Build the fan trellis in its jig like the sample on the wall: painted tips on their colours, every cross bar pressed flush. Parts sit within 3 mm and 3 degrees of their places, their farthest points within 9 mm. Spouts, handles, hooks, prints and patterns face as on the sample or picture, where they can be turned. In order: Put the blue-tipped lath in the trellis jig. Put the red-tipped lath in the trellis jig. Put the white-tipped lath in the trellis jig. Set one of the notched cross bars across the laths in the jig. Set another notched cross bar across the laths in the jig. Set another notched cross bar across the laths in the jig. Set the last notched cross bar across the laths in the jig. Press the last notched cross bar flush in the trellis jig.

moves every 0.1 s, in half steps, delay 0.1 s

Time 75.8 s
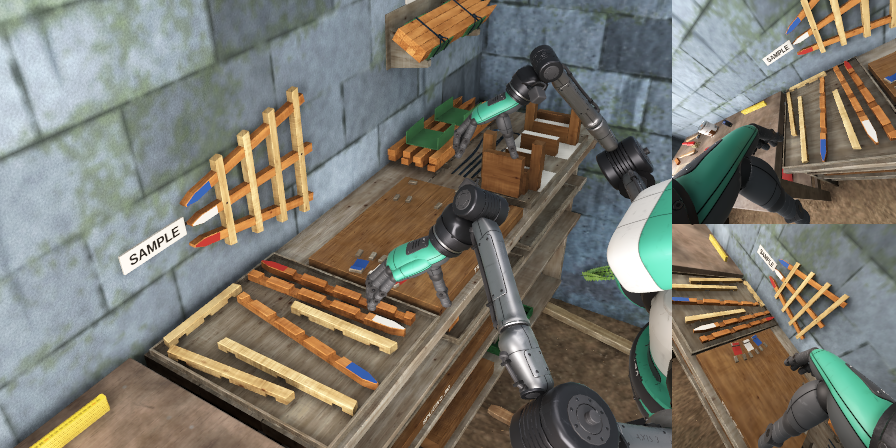C533 R572663569500600499402500521096t515488623i521606624m504606625r487607622l472604602e650677574 L519673462500600500598500480096t515512623i521394624m504394625r487393622l472396602e557657379

hold
R502490499 L503490500
R504474499e497484500 L504472499501500502500e504484502
R506456498500500503500e494470499 L506454498e508470504
R504450499e492464499 L504446499e509462505
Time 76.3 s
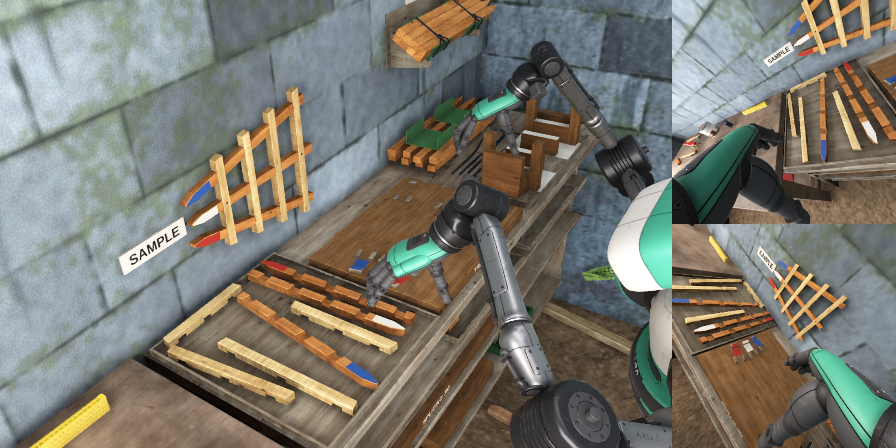C533 R572659569500600499402500521096t515488623i521606624m504606625r487607622l472604602e649676574 L520670462499600500598501480096t515512623i521394624m504394625r487393622l472396602e557657380

R503460498e487470500 L502460499e506466505
R496472501e483480501 L497472500e507466502
R491488502500500497500e486490501 L493490501499500498500e506476498
R494502502e488498501 L493502501
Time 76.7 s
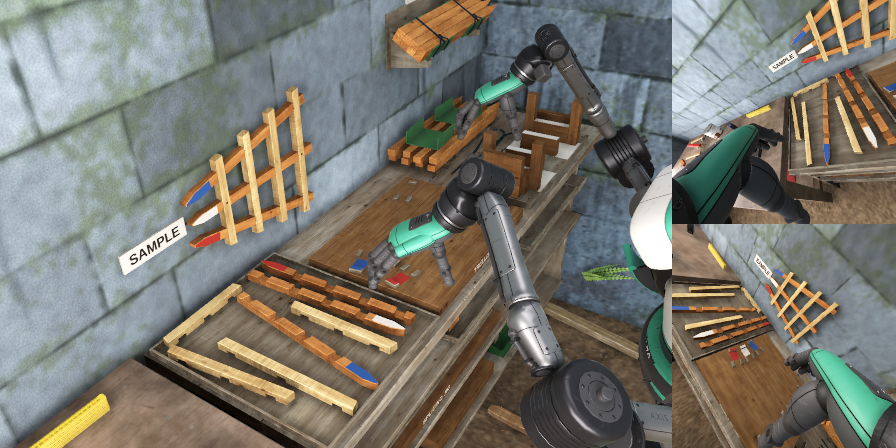C533 R572651569499600499402499521096t515488623i521606624m504606625r487607622l472604602e647669574 L520661462499600500598501480096t515512623i521394624m504394625r487393622l472396602e559649381

Re494504502
hold
hold
R502496499
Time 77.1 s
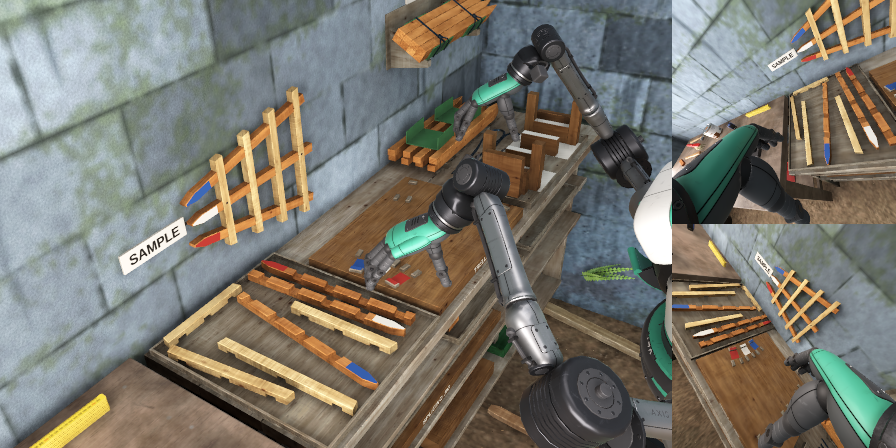C533 R572652569500600500402500521096t515488623i521606624m504606625r487607622l472604602e646670574 L519663462500600499598500480096t515512623i521394624m504394625r487393622l472396602e559648381

B501500499
B504498493
B510494483
B516490472
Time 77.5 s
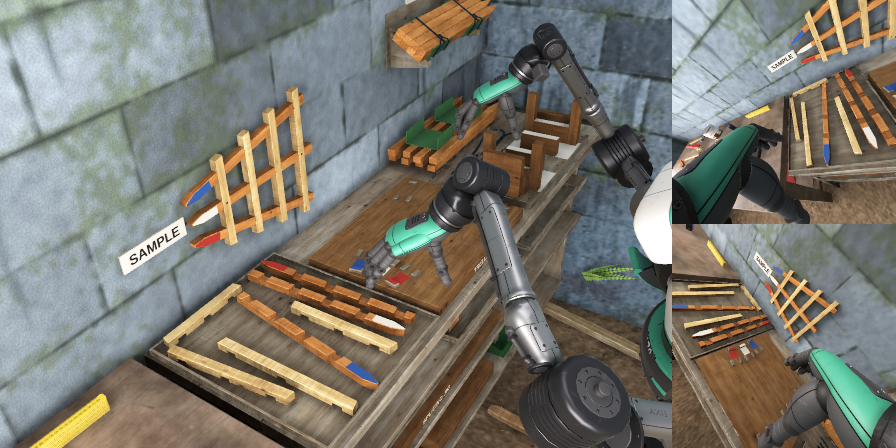C533 R573651570500600500403500522096t515488623i521606624m504606625r487607622l472604602e646670575 L519662463500600500598500479096t515512623i521394624m504394625r487393622l472396602e558648381

L498502507 B523487462
B528483452
B532480444
B535478438
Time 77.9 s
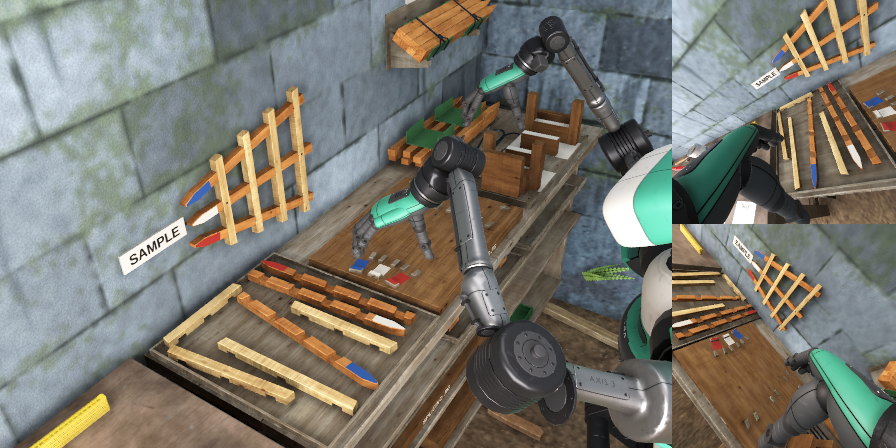C533 R579652586500600500406500533096t515488623i521606624m504606625r487607622l472604602e652670581 L514662486500600500595500468096t515512623i521394624m504394625r487393622l472396602e546648397

B538477434
B540475431
B540474431
B539475432
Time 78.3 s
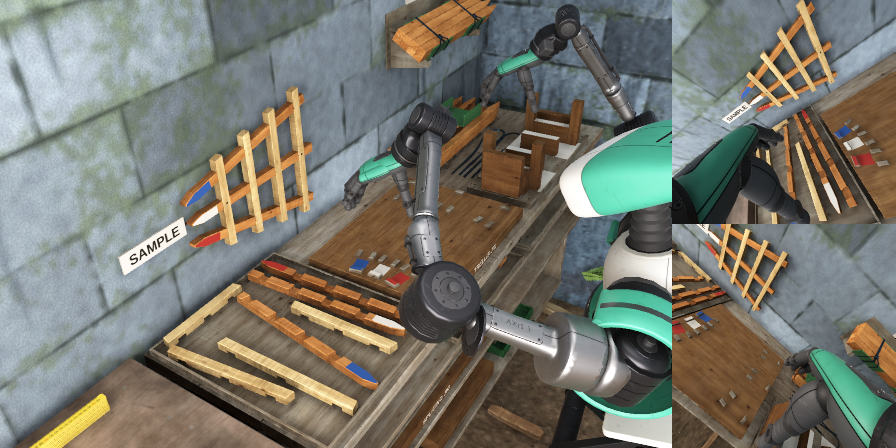C533 R594652610500600500413500550096t515488623i521606624m504606625r487607622l472604602e664670592 L511662524500600500587500451096t515512623i521394624m504394625r487393622l472396602e527648430

B537477435
B534479440
B530481447
B525484456
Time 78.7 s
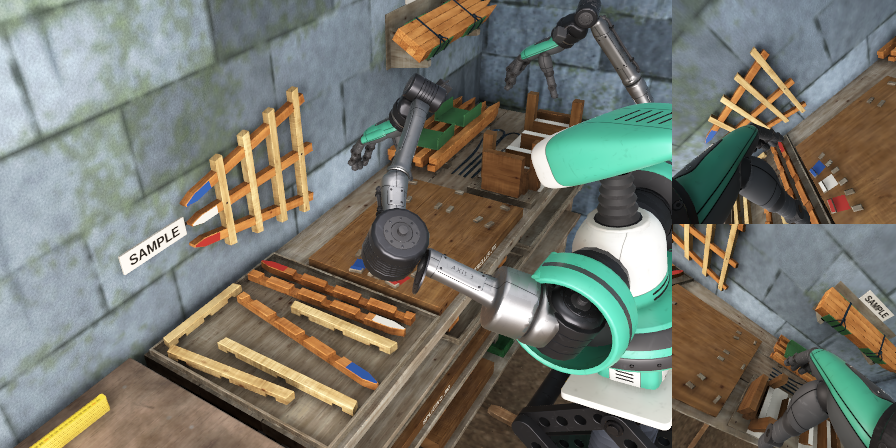C533 R612652631500600499424500564096t515488623i521606624m504606625r487607622l472604602e679670600 L516663560500600499577500437096t515512623i521394624m504394625r487393622l472396602e514648466

B520488465
B514492476
B508496487
R498496493500500500500
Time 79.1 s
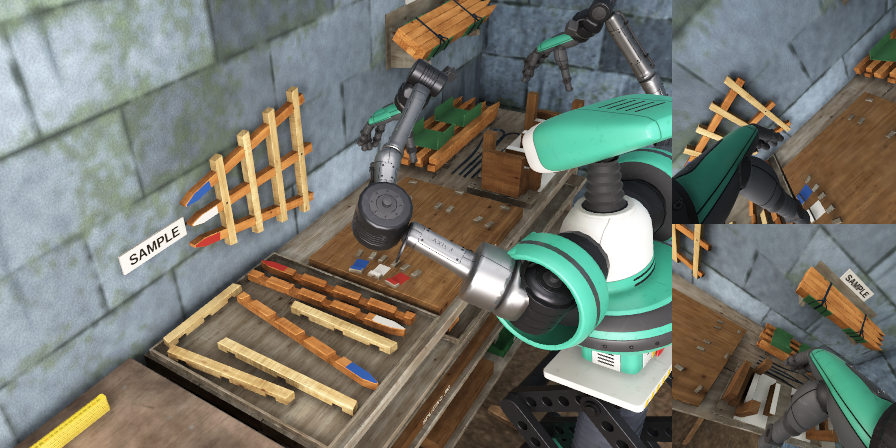C533 R623652640500600499430500571096t515488623i521606624m504606625r487607622l472604602e688670603 L521663578500600499571500430096t515512623i521394624m504394625r487393622l472396602e510648487

hold
hold
hold
hold
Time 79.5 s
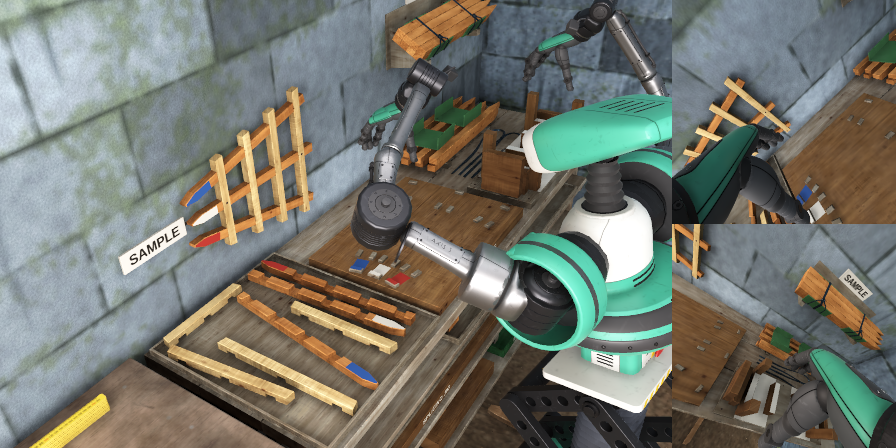C533 R623652639500600499430500571096t515488623i521606624m504606625r487607622l472604602e688670603 L521662578500600500571500430096t515512623i521394624m504394625r487393622l472396602e510648488

E503501
E520505
E551511
E586519
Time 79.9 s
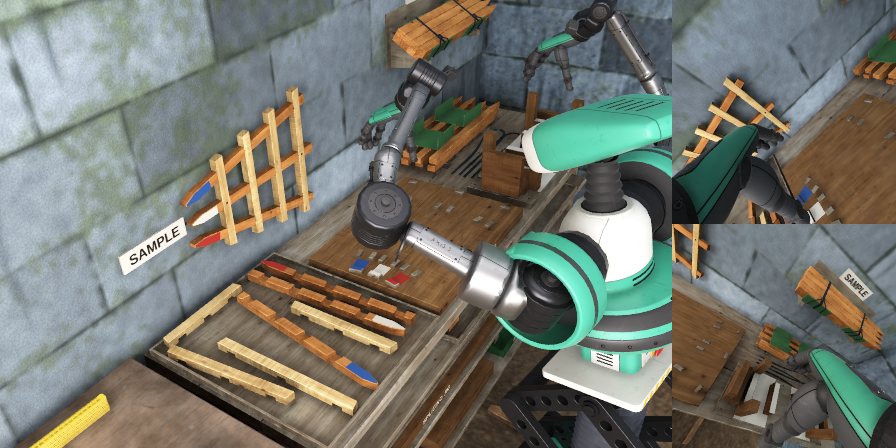C533 R623652640500600499430500571096t515488623i521606624m504606625r487607622l472604602e688670604 L521662578500600500571500430096t515512623i521394624m504394625r487393622l472396602e510648488

E615525
E628528
E623527
E600522
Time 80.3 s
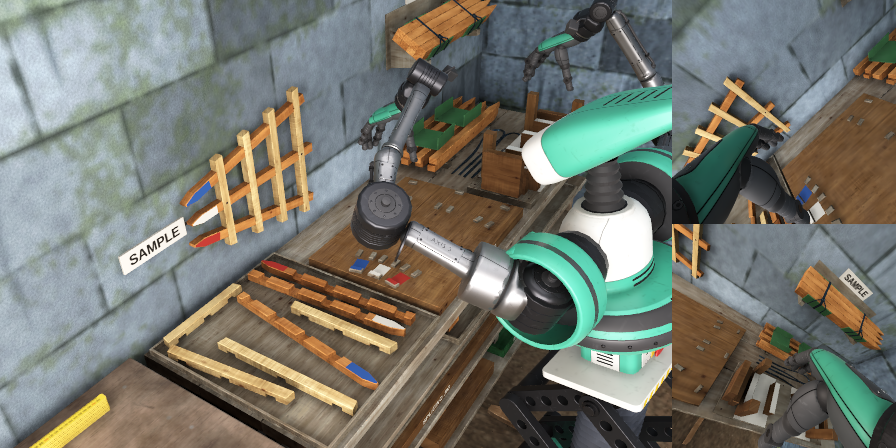C533 R623652640500600499430500571096t515488623i521606624m504606625r487607622l472604602e688670603 L521662578500600500571500430096t515512623i521394624m504394625r487393622l472396602e510648488

E564514
hold
hold
hold
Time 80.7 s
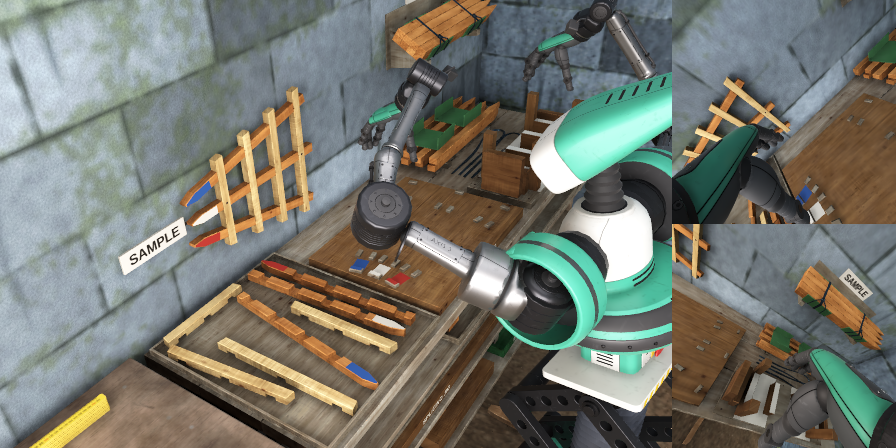C533 R623652640500600499430500571096t515488623i521606624m504606625r487607622l472604602e688670603 L521662578500600500571500430096t515512623i521394624m504394625r487393622l472396602e510648488

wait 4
Lr500502500
Li501500500m501500500r500520501l501508504
Li502500500r501551487l503537506
Li502500500m502500500r502561457l507561486
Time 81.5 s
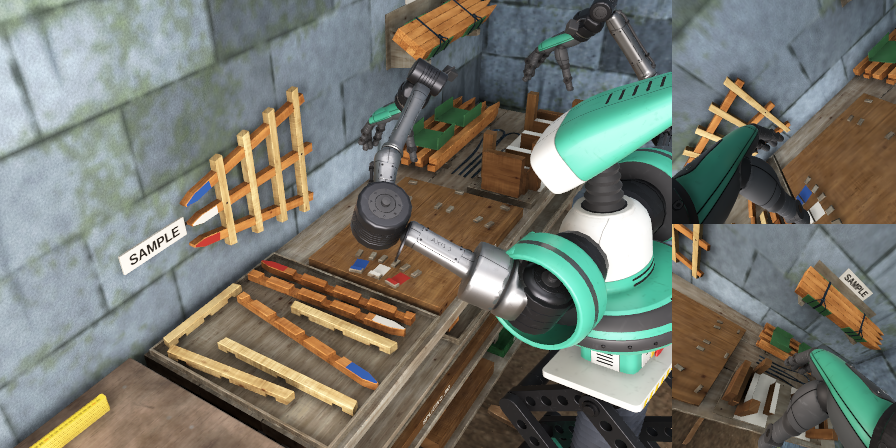C533 R623652640500600499430500571096t515488623i521606624m504606625r487607622l472604602e688670603 L521662578500600500571500430096t515512623i521394624m504394625r487400622l472398603e510648488

Lr502540448l506552460
Ll504524457
Lr501501488l500503472
Lr500500498l500500492
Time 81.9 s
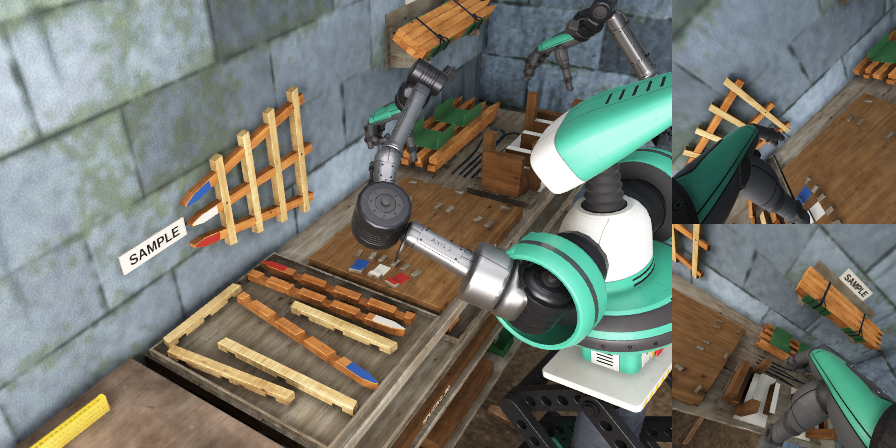C533 R623652640500600499430500571096t515488623i521606624m504606625r487607622l472604602e688670603 L521662578500600500571500430096t515512623i523394624m506394625r490460571l479462571e510648488

Lr500500498l501500498
L503500501l501500498
L507500501502500495500r500500498l500500498
L515504503505500488500r500500498l500500499e499496494
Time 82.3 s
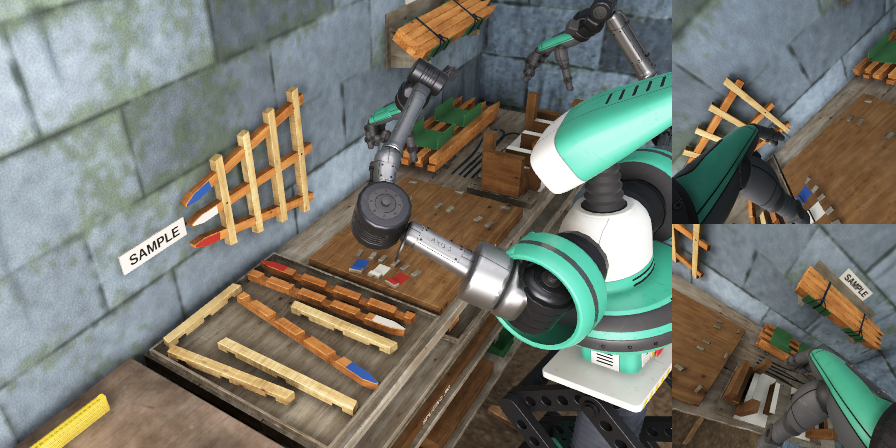C533 R623652640500600499430500571096t515488623i521606624m504606625r487607622l472604602e688670603 L521662578500600500571500430096t515512623i523394624m506394625r490460568l479462561e510648488

L523506506507500483500l500499499e498494488
L532506508510500476500e500488487
L541506510512498471500e498492483
L551504511514496463500e498492483
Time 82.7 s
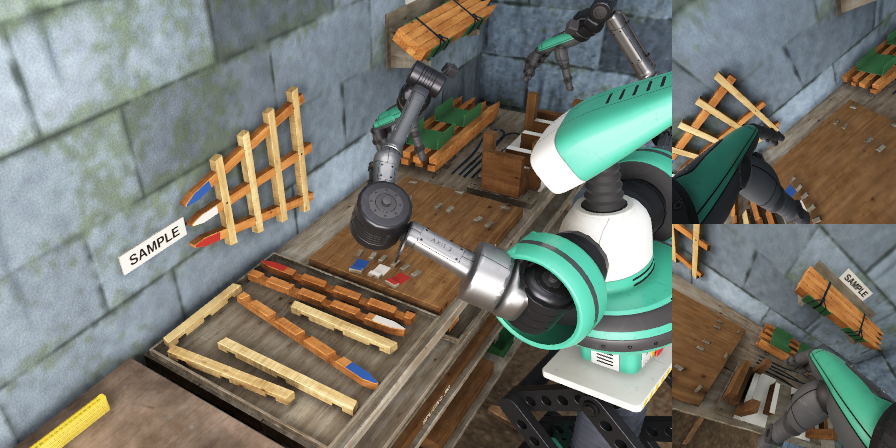C533 R623652640500600499430500571096t515488623i521606624m504606625r487607622l472604602e688669603 L526664580513599505571494430096t515512623i523394624m506394625r490460566l479461560e509647487

L559504509514496454500e497492481
L566496508514492445500e497490477
L571490505512488437500e498488474
L574482506512482430500e498486471
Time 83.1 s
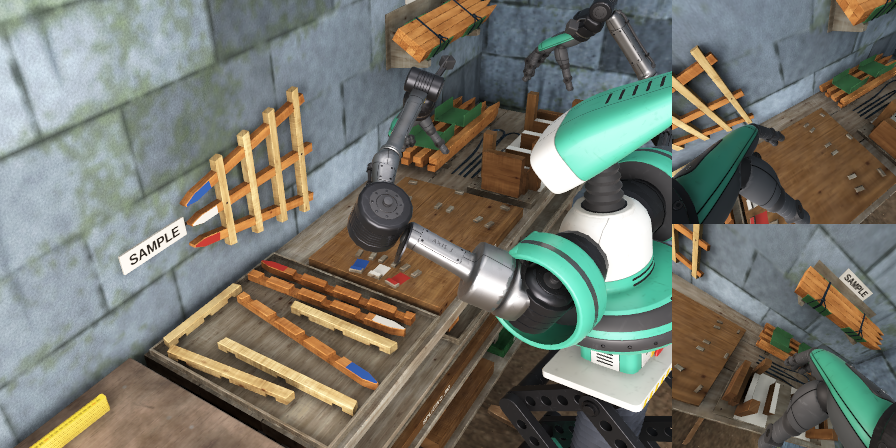C533 R623652640500600499430500571096t515488623i521606624m504606625r487607622l472604602e688669603 L540664582544589516570478432096t515512623i523394624m506394625r490460566l479461559e509645483

L572470507510478422500e498486467
L566458505508472412500e498486462
L557444506505466402500e498488462
L544432506501462395500e498490458
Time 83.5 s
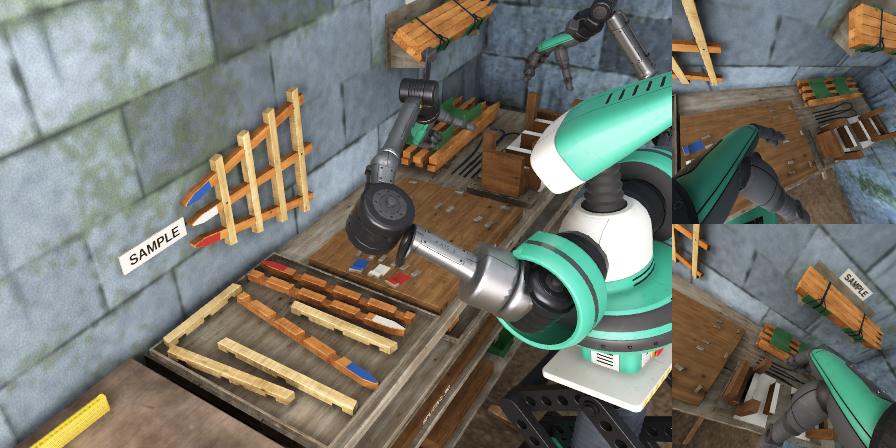C533 R623652640500600499430500571096t515488623i521606624m504606625r487607622l472604602e688670603 L555656585580552531559446440096t515512623i523394624m506394625r490460566l479461559e509642477

L524420510497458388500e498492458
L498414513491452382500e499492455
L469410514489448377500e501492454
L441416513486446372500e501494454
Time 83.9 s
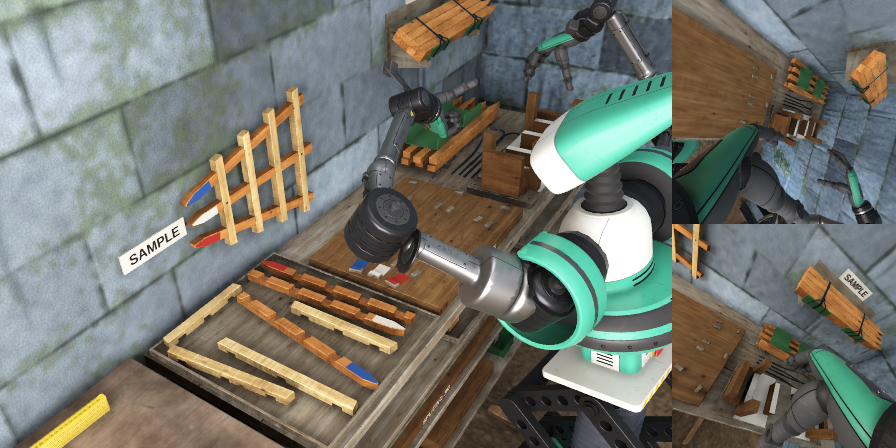C533 R623652640500600499430500571096t515488623i521606624m504606625r487607622l472604602e688670604 L559637588581487558518413455096t515512623i523394624m506394625r490460566l479461559e509640469

L412428513484444368500e501496454
L385446509483444366500e501498454
L364470500482442364500e503500455
L349498490483440362500
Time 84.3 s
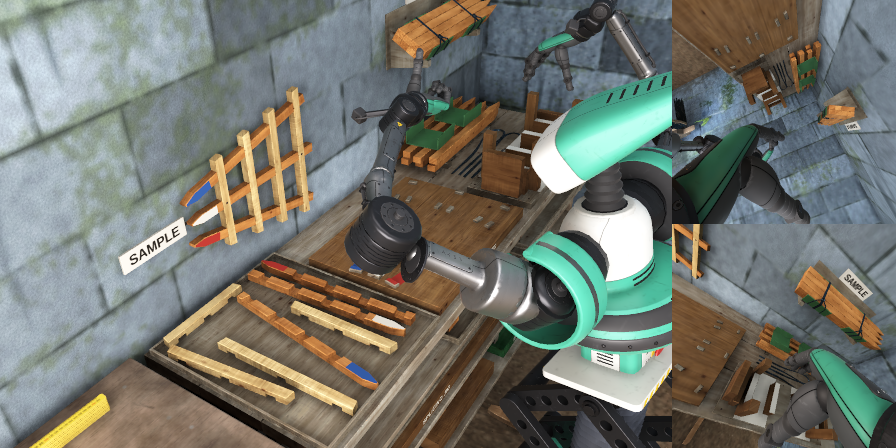C533 R623652640500600499430500571096t515488623i521606624m504606625r487607622l472604602e688669603 L537623591518446582454422459096t515512623i523394624m506394625r490460566l479461559e509639460

L345526476483438362500
L344554463486438363500
L355580448488436363500e502508458
L368610435488434363500e500514462
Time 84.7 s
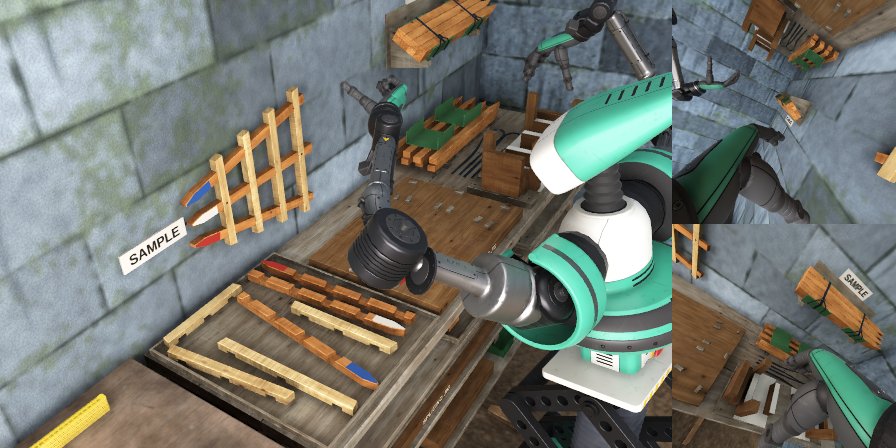C533 R623652640500600499430500571096t515488623i521606624m504606625r487607622l472604602e688670604 L504631585441478577426479437096t515512623i523394624m506394625r490460566l479461560e510639451

L386630423489432365500e501514463
L411644414491428369500e503512467
L439644410493428377500e502512474
L465638412495430389500e501512477
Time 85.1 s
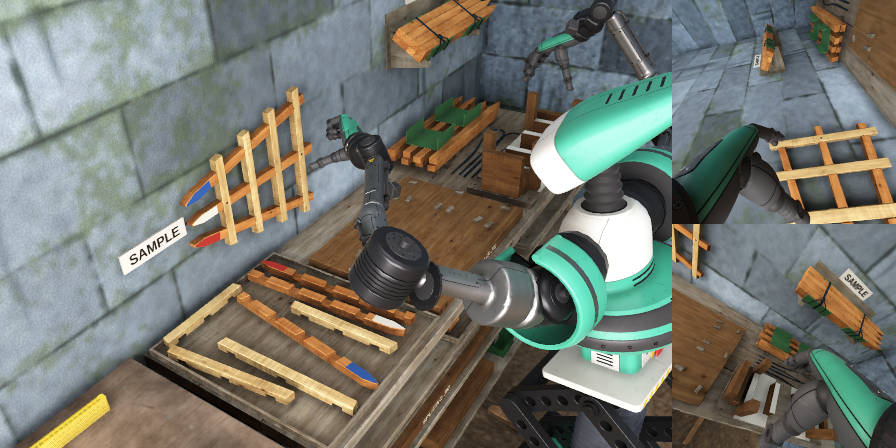C533 R623652640500600499430500571096t515488623i521606624m504606625r487607622l472604602e688670604 L482660568424550541469528409096t515512623i523394624m506394625r490460566l479461560e510642443

L483620418496432403500e501510481
L496606425496436416500e501508486
L505592434495442428500e501508488
L510576442495448439500e500508491
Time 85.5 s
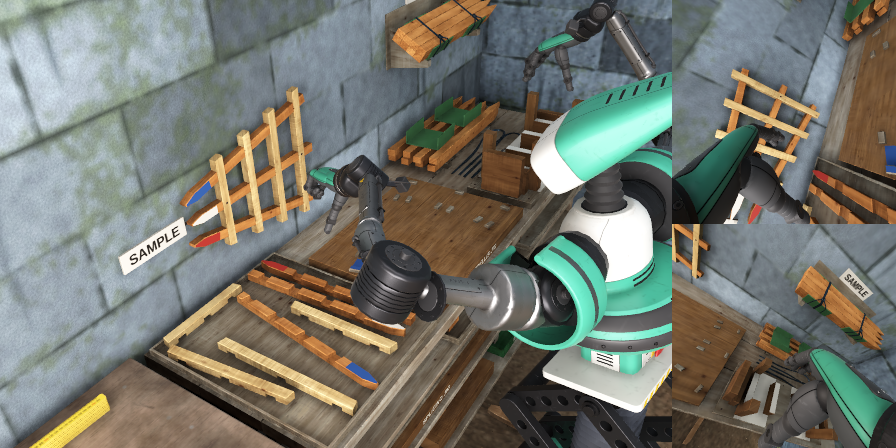C533 R623652640500600499430500571096t515488623i521606624m504606625r487607622l472604602e688670603 L480686551460591513532526409096t515512623i523394624m506394625r490460566l479461560e510645439

L514564450494454451500e499508494
L513550457494460460500e500506496
L512538467495468469500e500504496
L509528475497476477500e501502497
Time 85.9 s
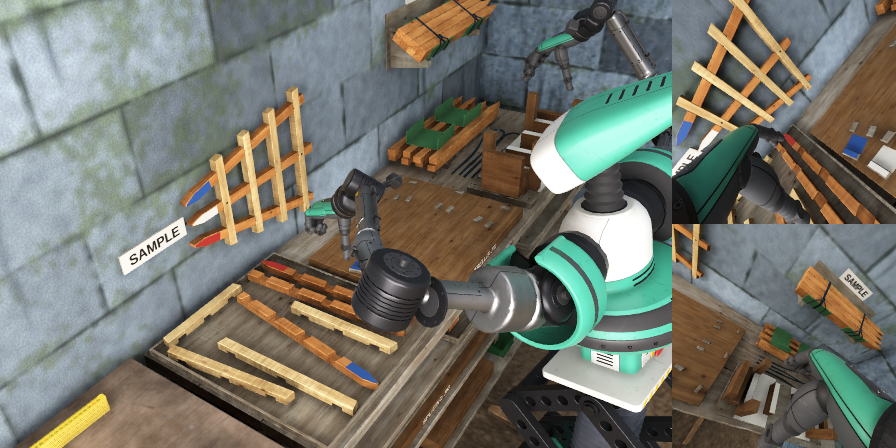C533 R623652640500600499430500571096t515488623i521606624m504606625r487607622l472604602e688670603 L484698541490600502564508423096t515512623i523394624m506394625r490460566l479461559e510647436

L507518483497484486500
L504508491498492492500
hold
hold
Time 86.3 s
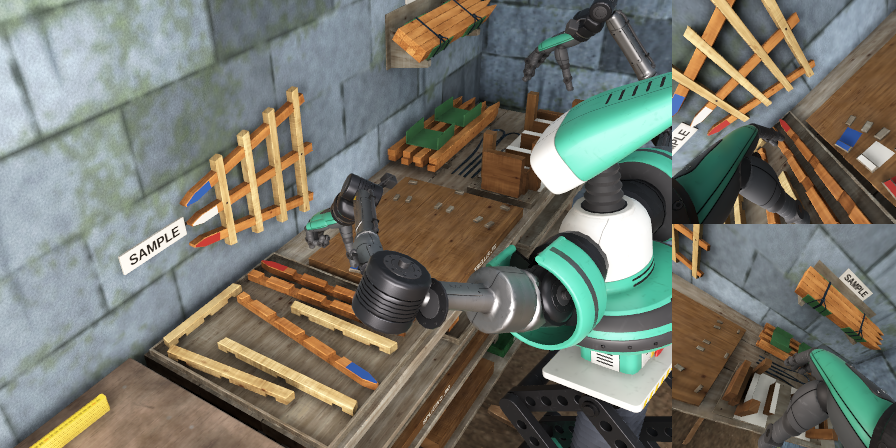C533 R623652640500600499430500571096t515488623i521606624m504606625r487607622l472604602e688670604 L486702538500600500571500430096t515512623i523394624m506394625r490460566l479461559e510647436

hold
R503500494 L499500498500496500500t500495501i500508501m500505500
R506500486 L494502494500490500500t500490501i500514501m500511500e496510500
R516498466 L487508484500476500500t500489501i501514500m500512500e492520498
R525498448 L480514475500458500500t500487500i501511500m500512500e488528499
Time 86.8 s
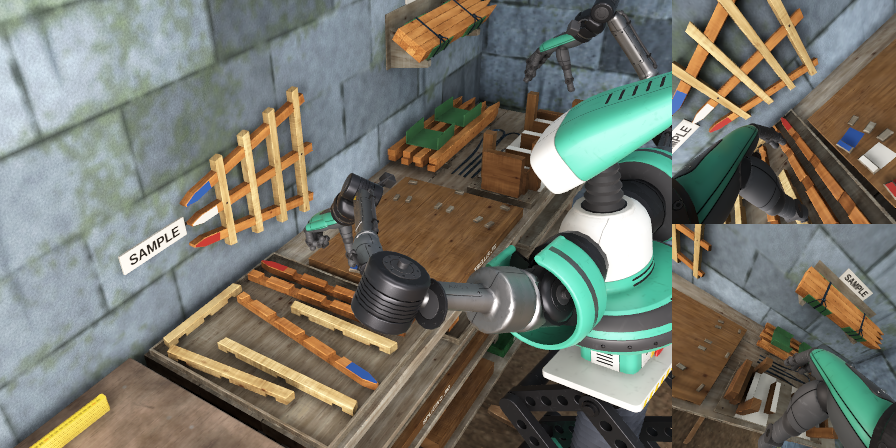C533 R624652638500600499430500571096t515488623i521606624m504606625r487607622l472604602e689670603 L485702537500600500574500433085t515505624i523406625m506402625r490460566l479461559e510648436

R528498438 L472518465500442500500t500488500i500512500m500512500e485532506
R529500439 L467522459501432502500t500488500i500513500m500512500e484532513
R519498456500500500500 L463522456501426502500t500487500i500512500m500512500e484528517
R512500476 L463526456498424501500t500489500i500510500m500512500e485518524
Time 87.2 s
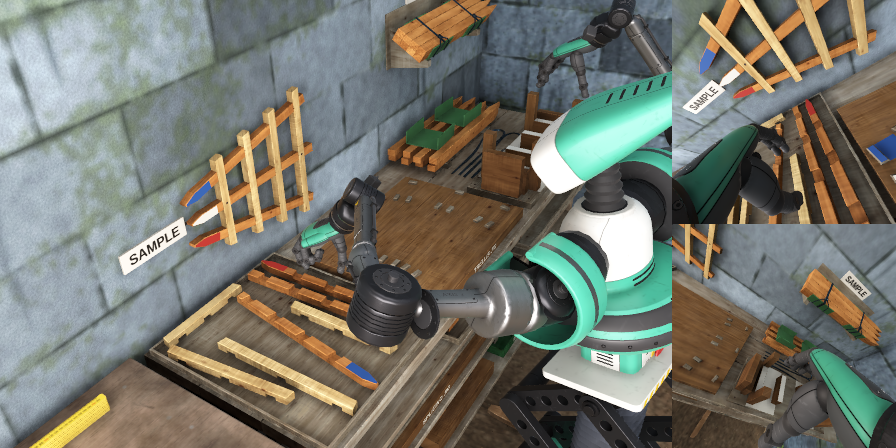C533 R629652626500600500430500571096t515488623i521606624m504606625r487607622l472604602e696669598 L479706530500600500595500468055t515489624i524422625m506417625r490460566l479461560e507654436

R504500491 L461524457498424501500t500490500i500505500m500511500e488504529
L461524457498426501500t500496500i500503500m500505500e491496530
L461524457500426500500t500497500m500503500e494490531
L462526454500426500500t500501500
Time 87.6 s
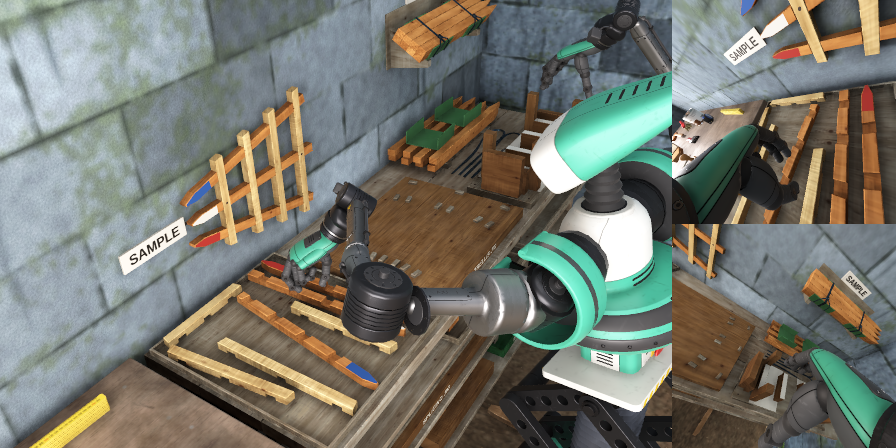C533 R630652624500600500430500571096t515488623i521606624m504606625r487607622l472604602e698669596 L472711521500600499598500520035t515479624i524429625m506429625r490460566l479461559e505656441

R500498500 L464532458500428500500t500491498i499505499m500505498r500499498l500500499
L466538462498434501500t500498500i500501500m500501500r500499500l500501500
L475548470498448501500t500493499i500503499m500503499r500500499l501500500
L482550480500464500500t500502501i500498501m500498501r500500501l500500501
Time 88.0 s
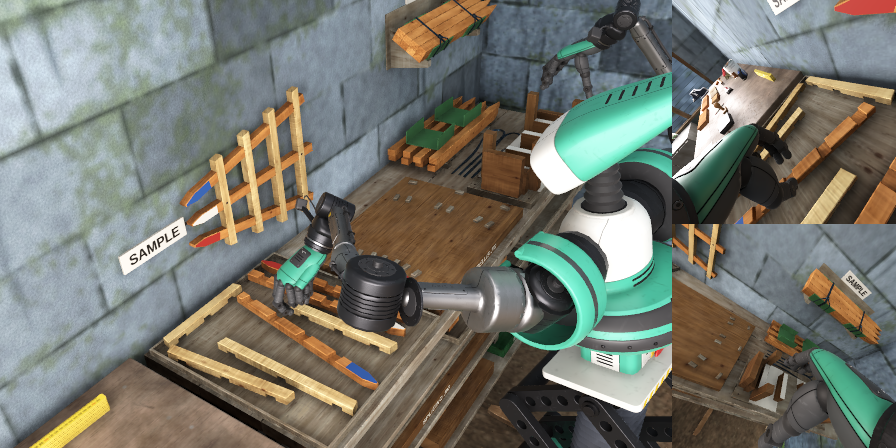C533 R630652624500600500430500571096t515488623i521606624m504606625r487607622l472604602e698670596 L465718513500600499578500563028t515475624i523432625m506432625r490460566l479461559e503656447

L492540489500482500500
L497522495
L500508500
hold
